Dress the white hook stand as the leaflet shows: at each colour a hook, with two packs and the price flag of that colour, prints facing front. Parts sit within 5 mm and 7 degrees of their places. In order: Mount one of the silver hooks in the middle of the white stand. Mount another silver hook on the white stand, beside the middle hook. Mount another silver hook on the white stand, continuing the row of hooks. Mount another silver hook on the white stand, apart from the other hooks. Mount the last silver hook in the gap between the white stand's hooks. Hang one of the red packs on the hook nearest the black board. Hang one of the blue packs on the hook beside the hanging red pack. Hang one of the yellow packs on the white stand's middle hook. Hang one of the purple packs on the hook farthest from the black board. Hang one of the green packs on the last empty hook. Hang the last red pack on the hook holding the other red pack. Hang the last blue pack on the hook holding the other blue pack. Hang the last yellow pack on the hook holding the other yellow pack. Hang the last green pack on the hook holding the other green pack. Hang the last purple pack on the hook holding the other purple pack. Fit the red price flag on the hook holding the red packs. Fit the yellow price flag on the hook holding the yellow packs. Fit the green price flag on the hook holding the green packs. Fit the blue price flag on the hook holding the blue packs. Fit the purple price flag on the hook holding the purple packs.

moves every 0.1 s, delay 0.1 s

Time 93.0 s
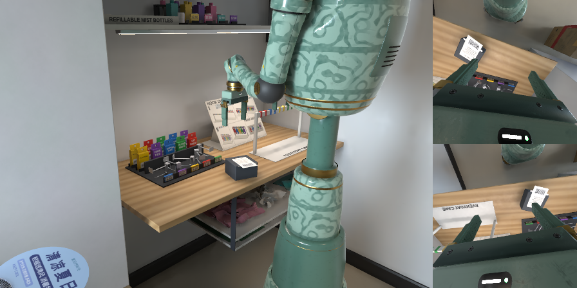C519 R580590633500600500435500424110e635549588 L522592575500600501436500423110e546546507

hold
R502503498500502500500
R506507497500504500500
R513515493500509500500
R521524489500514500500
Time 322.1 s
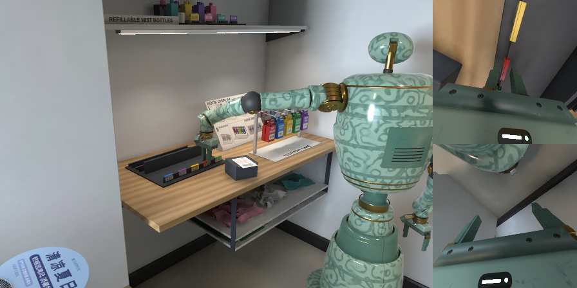C519 R758762617500600500473500596110e744645582 L493663642500600501428500569024e543578599

hold
L500500500
hold
L500500500500500500476
hold
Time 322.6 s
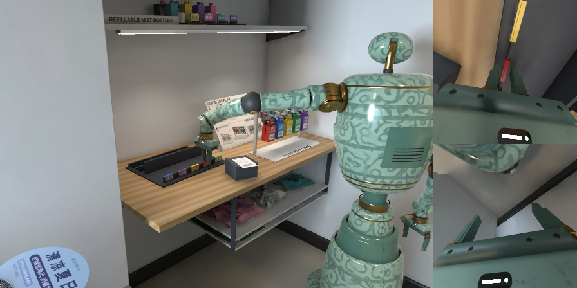C519 R758762617500600500473500596110e744645582 L493664642500600501429500570024e543578599

hold
hold
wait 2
L500493500
L501486500
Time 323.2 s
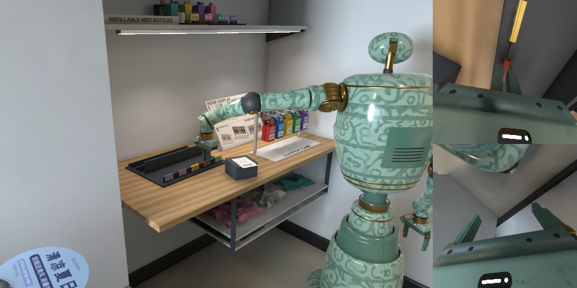C519 R758762617500600500473500596110e744645582 L493664642500600501429500570009e543578599

L506478502
L512472505
L524468511
L534468516
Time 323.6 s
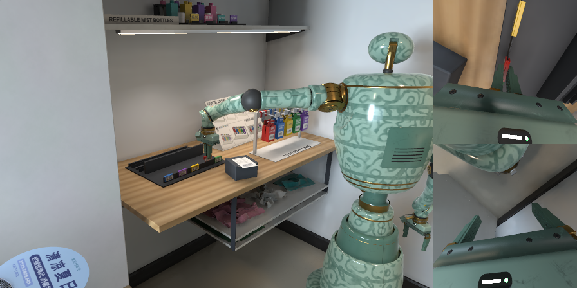C519 R758762617500600500473500596110e744645582 L496656643500600501429499570009e543573594

L540469518e501490483
L542470519
L543470520500501499500
L544471520
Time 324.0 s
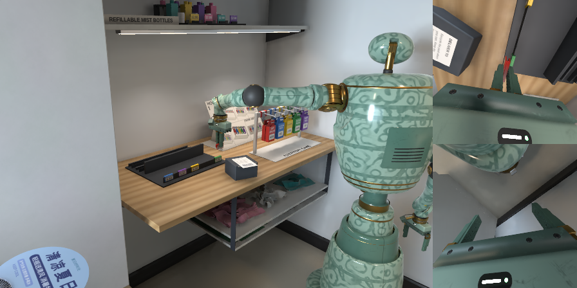C519 R758762617500600500473500596110e744645581 L512642651499600501429498570009e543568587

L544471520
L544471521
L544471521500501499500
L544472520
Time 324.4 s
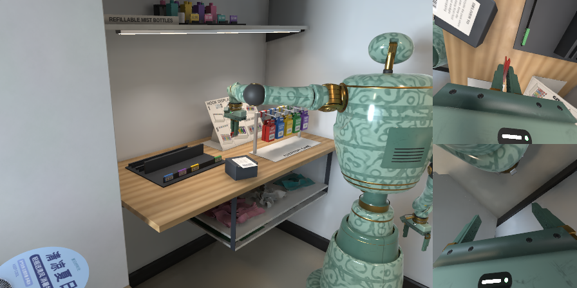C519 R758762617500600500473500596110e744645581 L530629659499600501429498571009e543567587

L544471520
L544471521500500500500
L544471521500501500500
L544471521
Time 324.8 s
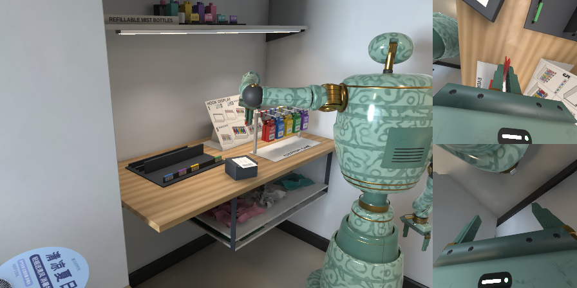C519 R758762617500600500473500596110e744645581 L549617667499600502430498571009e543569594

L545471521e502507539
L545472521e505501542
L545473521
L544478520500501500500
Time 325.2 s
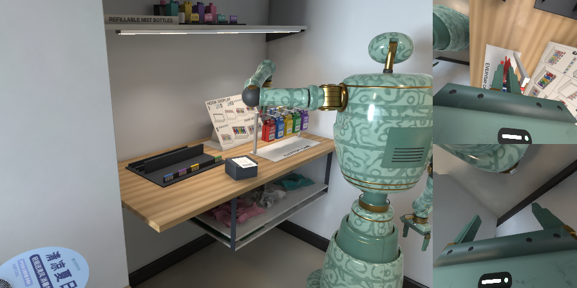C519 R758762617500600500474500596110e744645582 L565606675499600502430498572009e544572610

L537490517e510493534
L529501513e508494523
L517509507e505503513
L507512503e501506503
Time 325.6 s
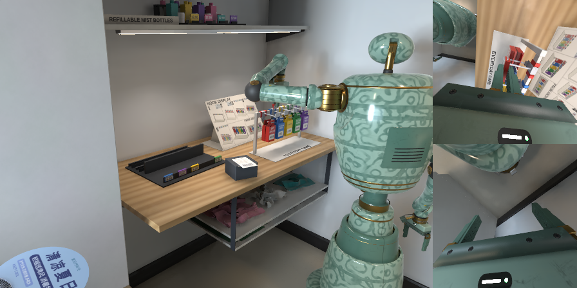C519 R758762617500600500474500596110e744645582 L584600683498600502431498572009e548570625

L502510500500500500500e500505500
L501504500
hold
L500500500
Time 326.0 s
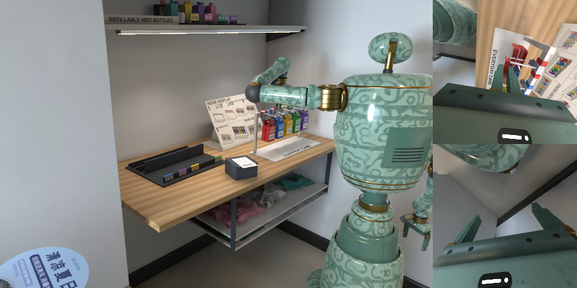C519 R758762617500600500474500596110e744645582 L586603684498600502431497572009e548572626

hold
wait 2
L500503500
L500506500501501501500
L499509500502501501500
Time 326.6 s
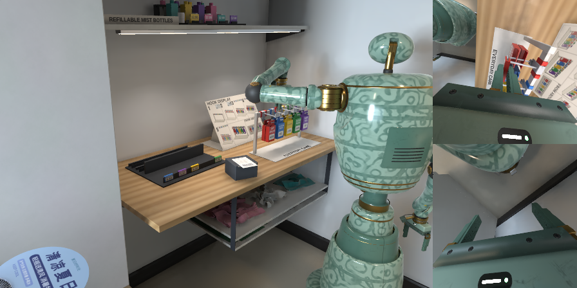C519 R758762617500600500473500596110e744645582 L586604684498600502431497572009e548572626

L499510500
L499512500
L499512501
L500510501
